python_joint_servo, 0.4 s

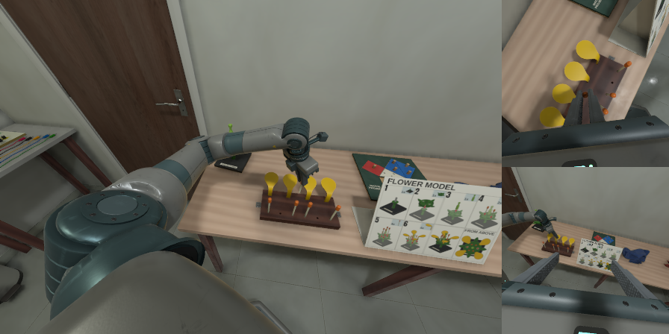R joints 30 100 36 123 -50 84 14, 352 -359 1479, 63 46 -62, 60 -80 2, 128. L joints 58 40 -55 122 -120 99 43, 588 171 1011, 31 -14 -94, -40 -91 0, 13. Torso joints 785. Base. Head 39 44. Camera 117 51 1514, 55 46 -70, 63 -77 0
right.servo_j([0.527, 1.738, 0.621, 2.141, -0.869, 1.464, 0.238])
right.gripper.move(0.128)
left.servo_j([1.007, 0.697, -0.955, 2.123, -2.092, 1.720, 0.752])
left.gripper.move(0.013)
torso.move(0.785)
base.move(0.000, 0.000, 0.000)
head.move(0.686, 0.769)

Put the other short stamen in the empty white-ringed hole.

left.servo_j([1.009, 0.887, -0.843, 2.077, -2.030, 1.740, 0.826])
left.gripper.move(0.000)
